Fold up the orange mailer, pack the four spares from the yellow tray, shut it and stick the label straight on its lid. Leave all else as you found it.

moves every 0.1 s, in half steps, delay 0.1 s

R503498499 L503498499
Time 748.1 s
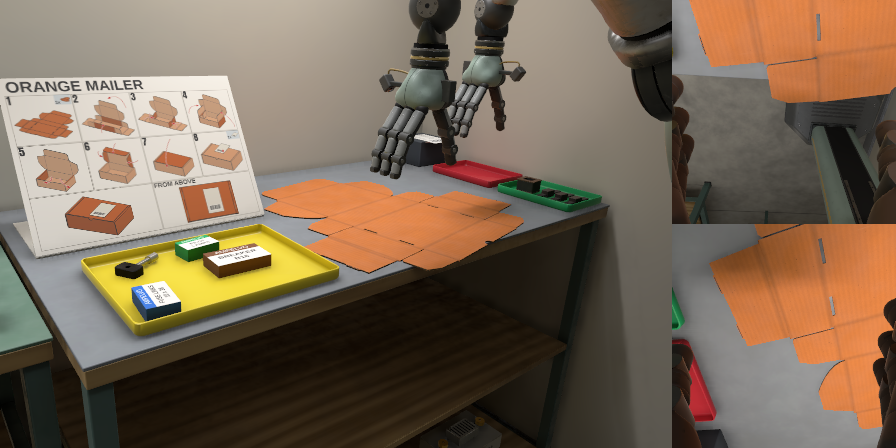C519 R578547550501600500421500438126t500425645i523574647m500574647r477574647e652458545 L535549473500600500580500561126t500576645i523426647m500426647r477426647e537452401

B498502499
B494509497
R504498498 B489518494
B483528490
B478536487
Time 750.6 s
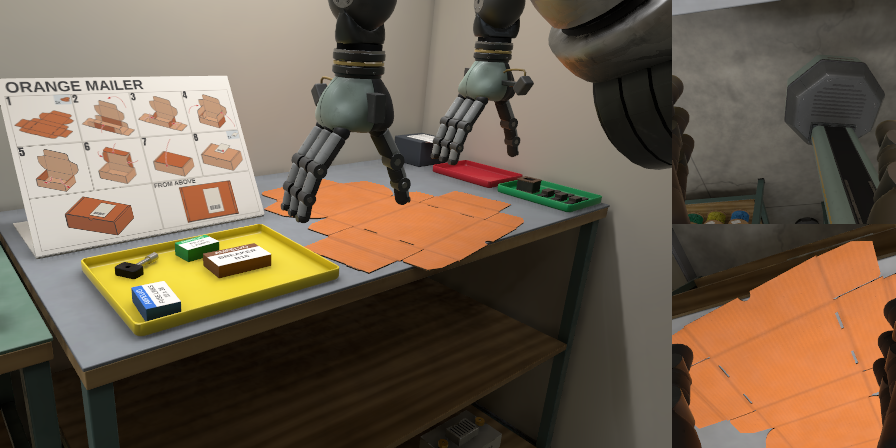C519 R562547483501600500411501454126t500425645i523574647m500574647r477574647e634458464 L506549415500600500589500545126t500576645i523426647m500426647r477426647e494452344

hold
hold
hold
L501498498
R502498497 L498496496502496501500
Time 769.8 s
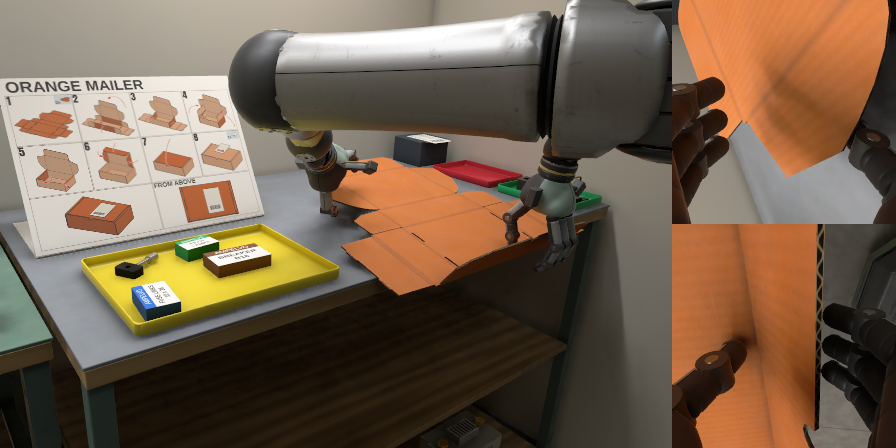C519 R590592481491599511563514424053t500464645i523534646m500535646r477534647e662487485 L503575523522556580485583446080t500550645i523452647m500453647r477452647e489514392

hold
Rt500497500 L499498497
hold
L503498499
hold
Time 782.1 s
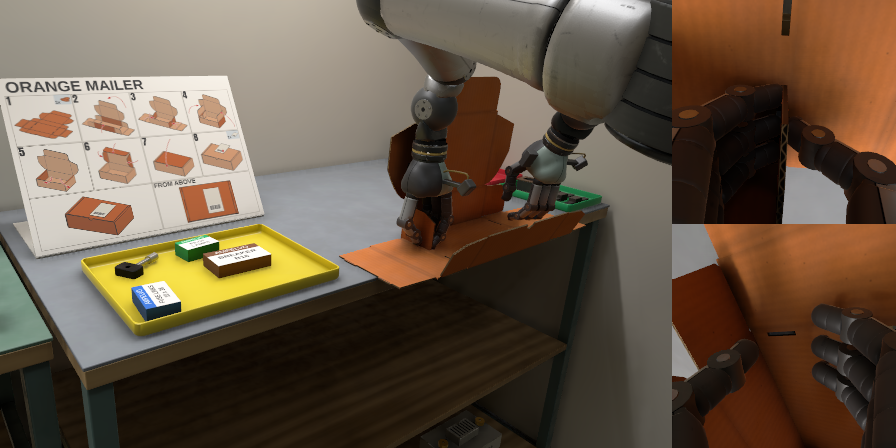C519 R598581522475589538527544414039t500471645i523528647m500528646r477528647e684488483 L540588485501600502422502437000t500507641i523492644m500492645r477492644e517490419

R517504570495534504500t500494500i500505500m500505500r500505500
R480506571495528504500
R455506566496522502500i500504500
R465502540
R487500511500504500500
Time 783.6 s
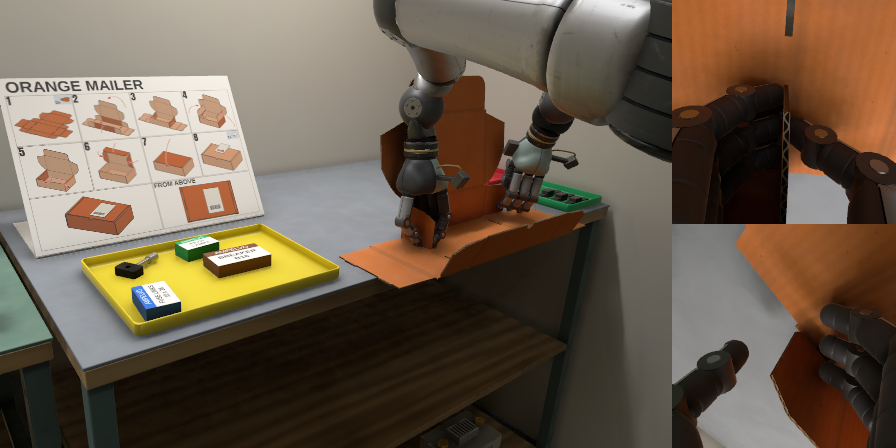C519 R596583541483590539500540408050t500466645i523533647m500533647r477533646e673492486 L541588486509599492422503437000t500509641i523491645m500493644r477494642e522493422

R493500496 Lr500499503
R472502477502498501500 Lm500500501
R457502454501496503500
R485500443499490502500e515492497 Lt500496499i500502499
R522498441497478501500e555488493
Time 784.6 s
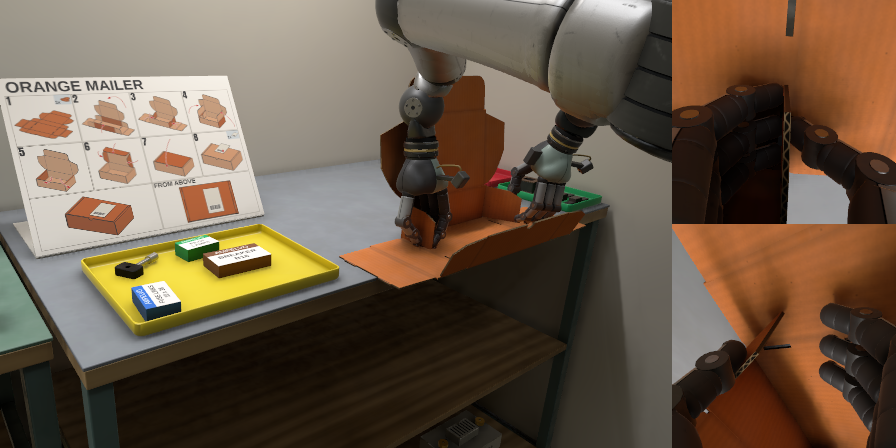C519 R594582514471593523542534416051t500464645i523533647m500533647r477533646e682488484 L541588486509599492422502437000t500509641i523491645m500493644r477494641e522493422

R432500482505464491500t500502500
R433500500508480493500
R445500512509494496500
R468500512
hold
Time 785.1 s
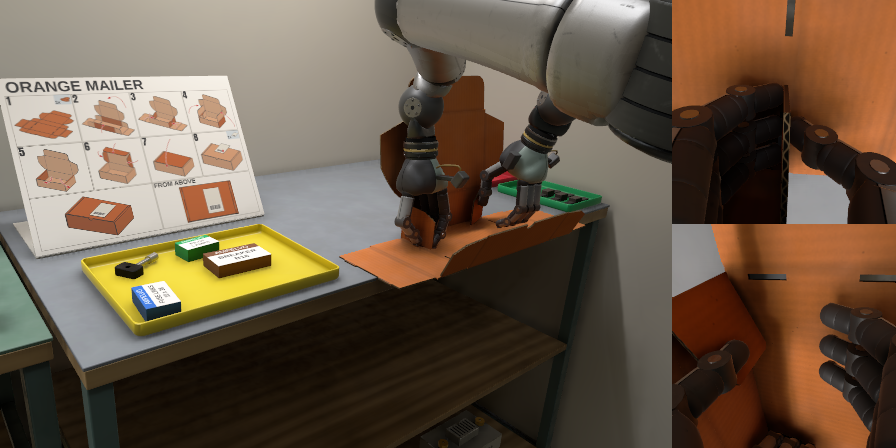C519 R580582512472593524558536427049t500466645i523533647m500533647r477533646e668487485 L541588486509599492422502437000t500509641i523491645m500493644r477494641e522493422

hold
R502500501498500499500t500498500i500501500m500501500r500501500
R523494497490500494500t500496500i500503500m500503500r500503500
R543488493480498491500t500495500e524484495
R553484496478498490500t500495500e522482494
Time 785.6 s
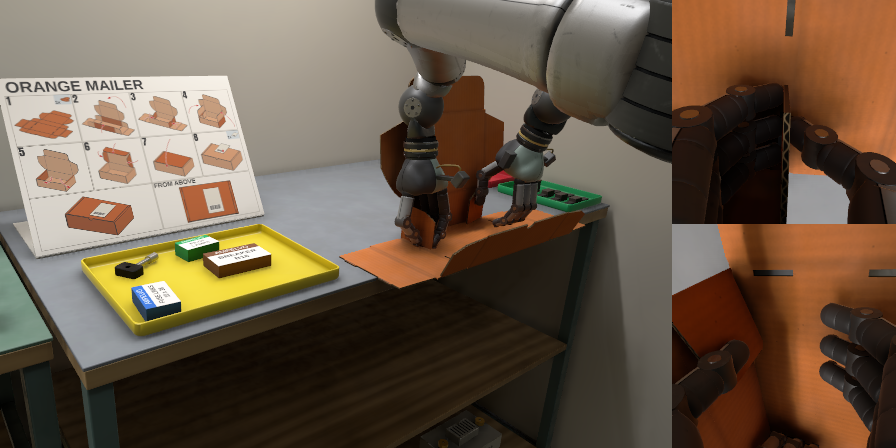C519 R583581512475595519559531425051t500465645i523534647m500534647r477534646e670486485 L541588486509599492422502437000t500509641i523491645m500493644r477494641e522493422

R555482504476498489500t500495500e516486496
R554482518475498488500t500497500e506488497
R552476526475496488500t500502500i500498500m500498500r500498500
R552454514479498492500t500505500i500496500m500496500r500496500
R552438493487498499500
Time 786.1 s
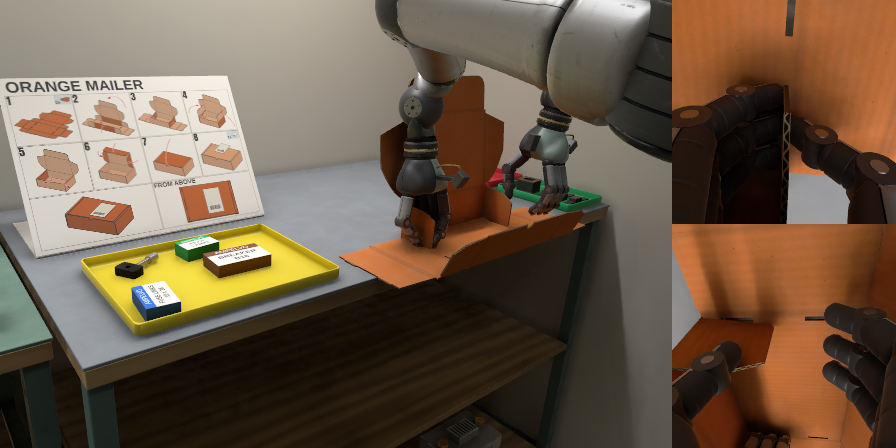C519 R599575515484599497563507422056t500462645i523535647m500535647r477535646e674481483 L541588486509599492422502437000t500509641i523491645m500493644r477494641e522493422

R559454470493498500500t500502500i500498500m500499500r500499500
R566484450495500497500t500509498i500495499m500495499r500495499
R570502439t500501500i500499500m500499500r500499500
R569510436497500498500t500506499i500497499m500497499r500497499e581504475
R570512434497498498500t500498501i500502501m500501501r500501501
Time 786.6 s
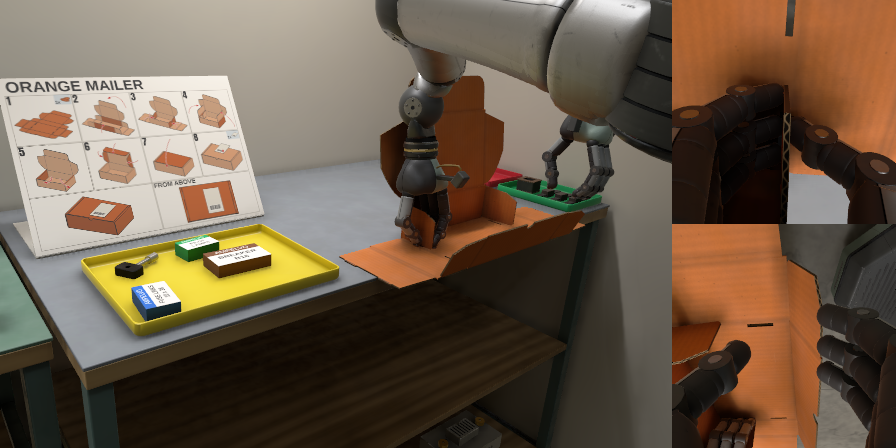C519 R618568503485598491563503422045t500468644i523530646m500530646r477530646e695479478 L541588486509599492422502437000t500509641i523491645m500493644r477494641e522493422

R565516440i500501500
R541534461497500498500r500502501
R517556482m500501500
R502572497
R494570506
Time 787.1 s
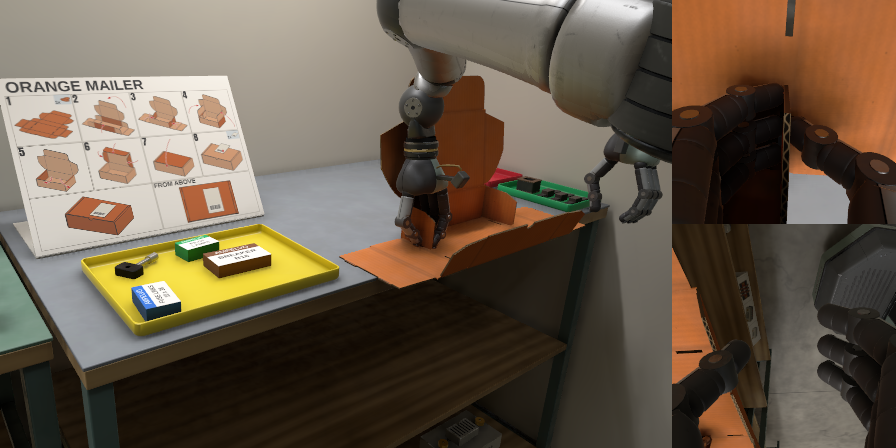C519 R630577493486598489563500423047t500467645i523531647m500531647r477532647e705486476 L541588486509599492422502437000t500509641i523491645m500493644r477494641e522493422

R478534526
R462496545e452488519
R449482552
R442484548501500498500
R436490535502500497500
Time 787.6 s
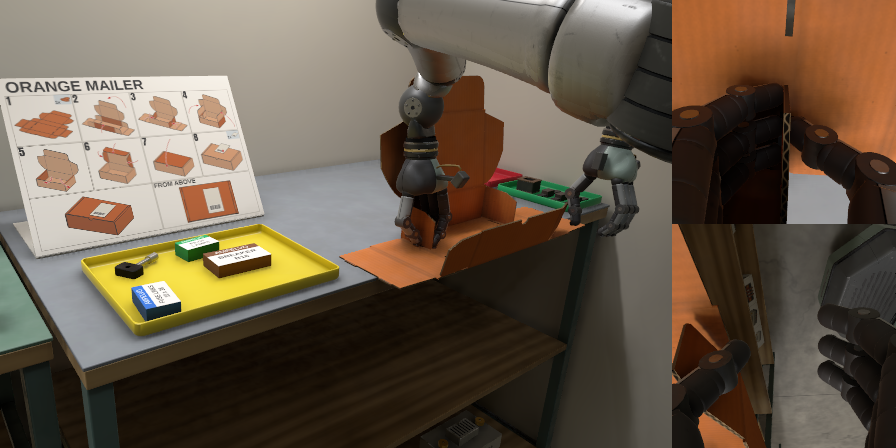C519 R622582502486598489563500422048t500467645i523531646m500532647r477532647e692485481 L541588486509599492422502437000t500509641i523491645m500493644r477494641e522493422

R431494520505500496500
R431496499504508493500
R433496480504518493500
R438496464502532492500
R445496455501544491500
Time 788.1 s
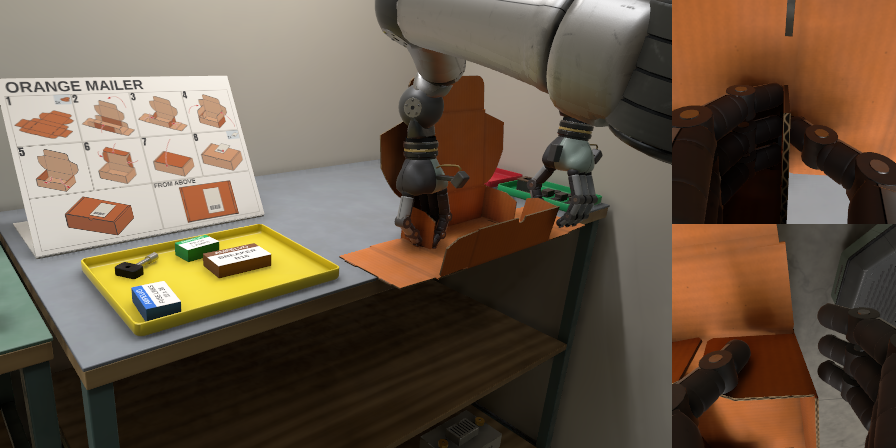C519 R604580502491599493555499417048t500467645i523531646m500532647r477532647e675484484 L541588486509599492422502437000t500509641i523491645m500493644r477494641e522493422

R456498452501554491500e460496502
R464498451501560491500
R472498452500562493500
R479500456501556494500r500499499e477498500
R490502473500536496500e485492498
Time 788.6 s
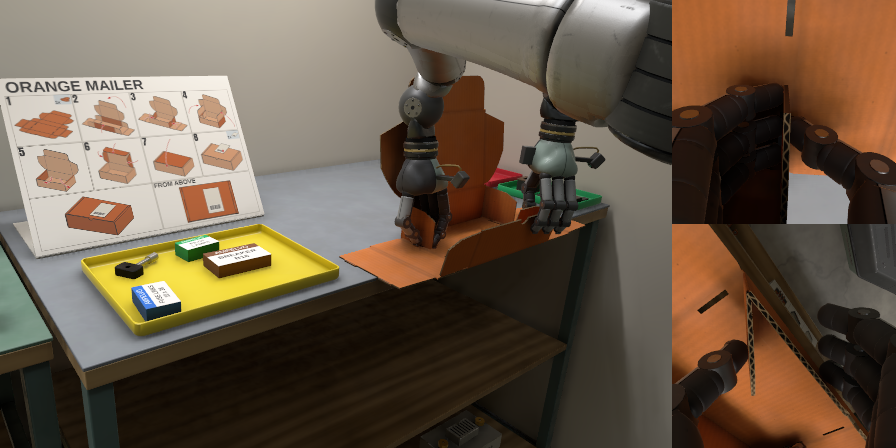C519 R595580489496600497506497400049t500466645i523531646m500532647r477533647e666484484 L541588486509599492422502437000t500509641i523491645m500493644r477494641e522493422

R494500490t500501499r500498499
Rt500502499
R500500504500496500500
R504496521502474501500r500499500e505484496
R513494538502450501500e508476493
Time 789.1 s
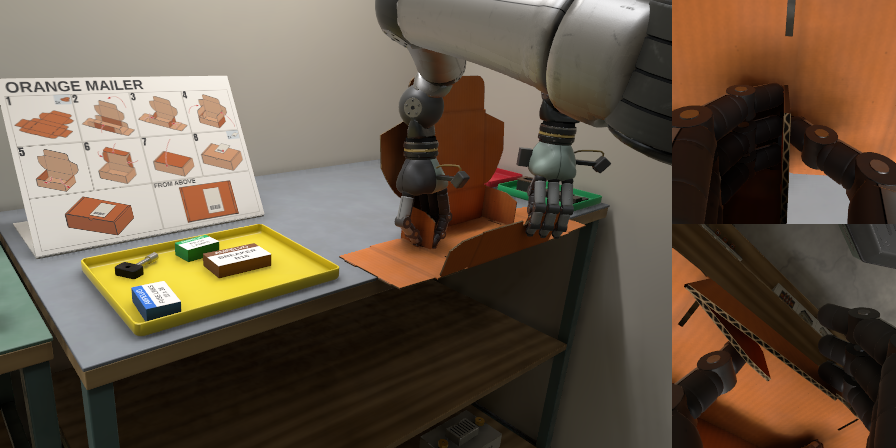C519 R594580487497600498499498400048t500466644i523531646m500532647r477532646e665482484 L541588486509599492422502437000t500509641i523491645m500493644r477494641e522493422

R520494546501440503500r500498500
R523496548501440503500t500501500r500497500
R532498549500442504500
R537498547499444506500r500496500
R546500540498462508500t500500501
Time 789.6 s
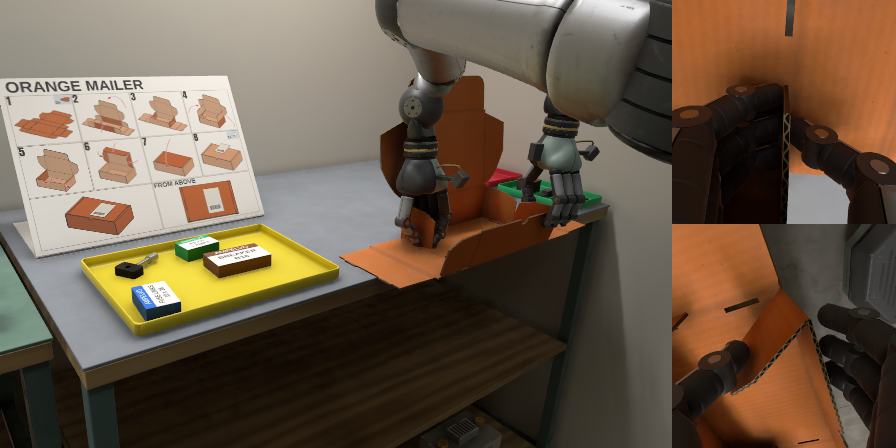C519 R603578501494600496556500417047t500467644i523531646m500532647r477533647e672479483 L541588486509599492422502437000t500509641i523491645m500493644r477494641e522493422

R555502536495480509500t500498501i500503500m500502500r500498500
R555498545490492517500t500494501i500506500m500505500r500503500
R549496559484500528500t500495500r500505500
R548496565480504530500r500505500
R544496560480502530500r500504500
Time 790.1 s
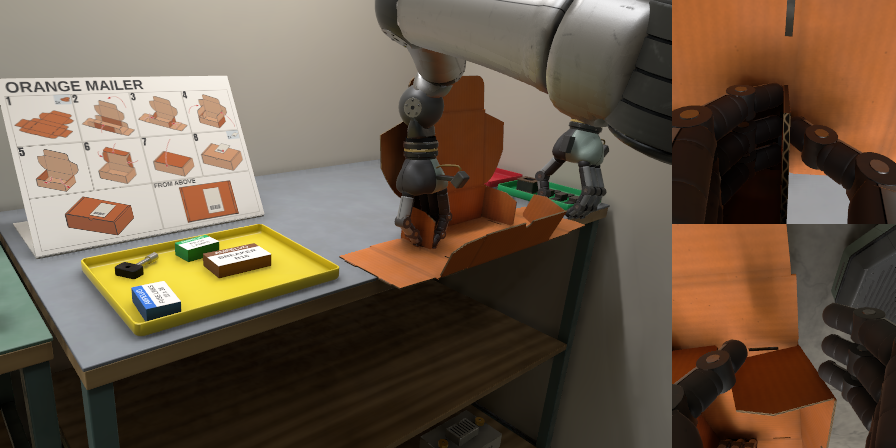C519 R617577515476596484562502422056t500463645i523536646m500536647r477535647e689484481 L541588486509599492422502437000t500509641i523491645m500493644r477494641e522493422

R526496536489502519500
R507500511
R496500500500500500500
hold
R499500502498506499500
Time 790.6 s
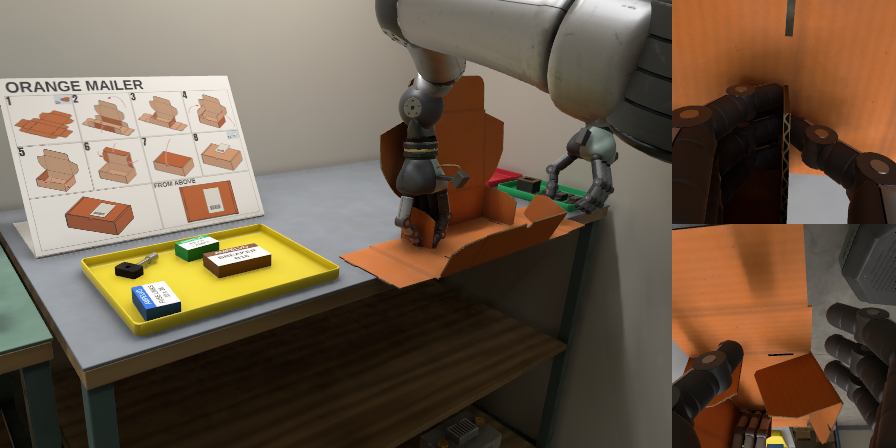C519 R620577519467592479561504421057t500462645i523537646m500536647r477537647e693487481 L541588486509599492422502437000t500509641i523491645m500493644r477494641e522493422

R506500501485532498500
R513500501471560497500
R520500502467574497500t500501500i500499500m500499500r500499500
R520500502467578497500
R519500499467576497500t500504500i500498500m500498500r500498500
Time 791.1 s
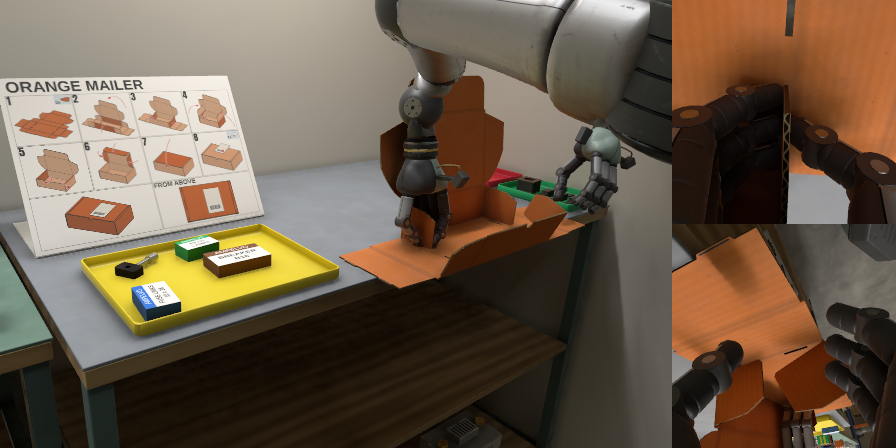C519 R623577520459589477520484403057t500462645i523537646m500536647r477537647e701493479 L541588486509599492422502437000t500509641i523491645m500493644r477494641e522493422

R519500499465576496500t500501500i500499500m500499500
R520500502465576496500t500503500i500499500m500498500
R518500501465576496500t500501500i500499500m500499500e543518478
R518504501465576496500
R515506502467576497500i500498500m500499500r500499500
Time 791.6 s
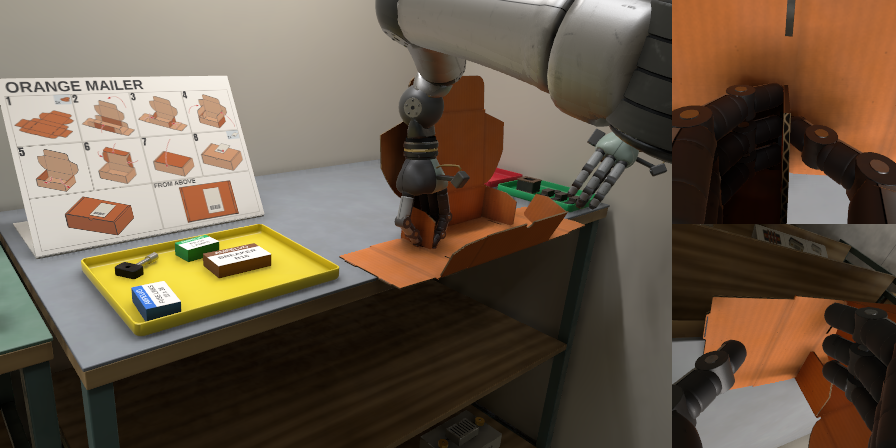C519 R629576520448584484452456424053t500464645i523535647m500535647r477535647e713500473 L541588486509599492422502437000t500509641i523491645m500493644r477494641e522493422

R515514502468572495500
R512520503470568496500t500501500r500498500
R508542507474554497500m500499500
R499560509478536499500
R482554515485522498500
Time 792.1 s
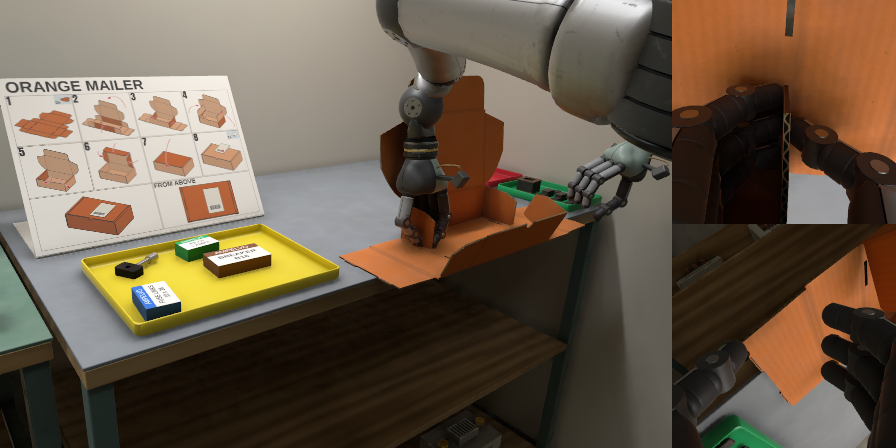C519 R632584521445583493420445478052t500465645i523534647m500534647r477534647e718506470 L541588486509599492422502437000t500509641i523491645m500493644r477494641e522493422

R464536518491514499500
R446518522e456500528
R442498520501498498500t500499500i500501500m500501500r500502500e452492530
R459464504512478500500t500498500
R479438484526458503500
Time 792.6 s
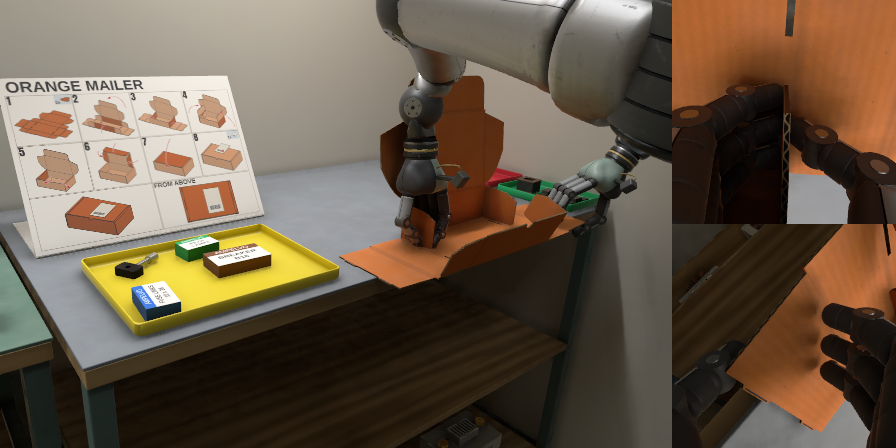C519 R621589526445583492418444486052t500465645i523534647m500534647r477534647e709506476 L541588486509599492422502437000t500509641i523491645m500493644r477494641e522493422

R493430468540438507500m500501500
R500438461548426509500
R502448460554418510500
R501460462558416508500
R500472463561420505500e524482479
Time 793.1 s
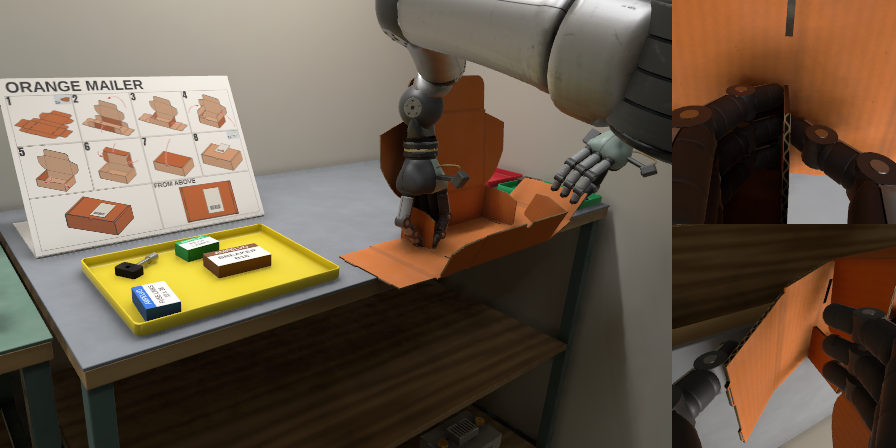C519 R621573517443582491455460420055t500463645i523535647m500535647r477535647e717500471 L541588486509599492422502437000t500509641i523491645m500493644r477494641e522493422

R499480465566426501500
R497490466576430493500
R491500467582436485500t500501499
R485506473583446481500
R481510477579458479500t500502499
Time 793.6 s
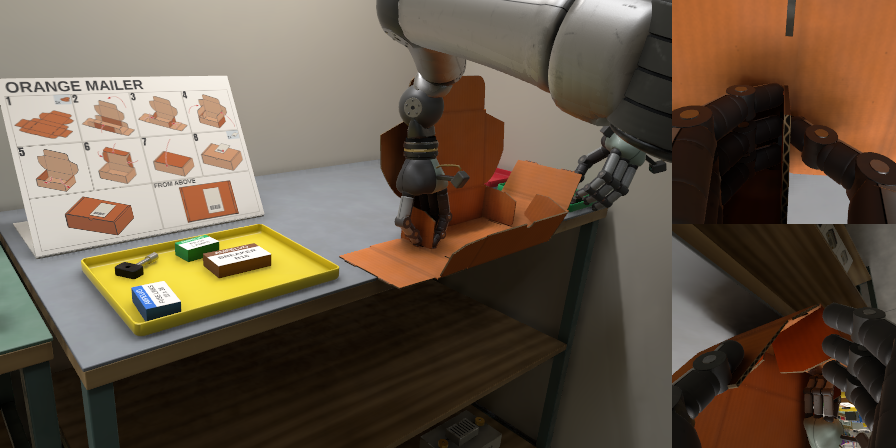C519 R621570508448584513518526405055t500462645i523535647m500535647r477535647e724498465 L541588486509599492422502437000t500509641i523491645m500493644r477494641e522493422

R472512477570476475500
R467512477555496476500e453486537 L501540487493500496500
R460508477537512480500t500501500e415468559
R455504481521524484500t500501501
R452504486509528489500
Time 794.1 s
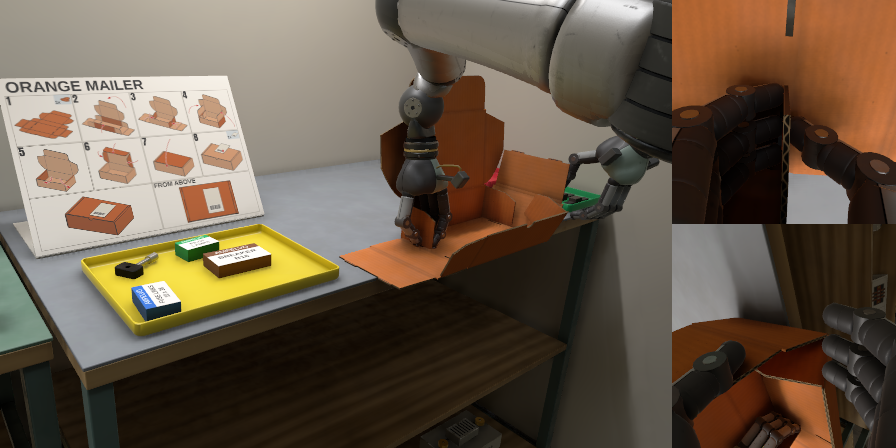C519 R613572502464577552535563431053t500464644i523535647m500535647r477536647e708493476 L541588486509599492422502437000t500509641i523491645m500493644r477494641e522493422

R452502491502526492500r500499500
R456502496498512492500
R463504497493496492500
R472508500492476491500
R477510503487458490500r500498499
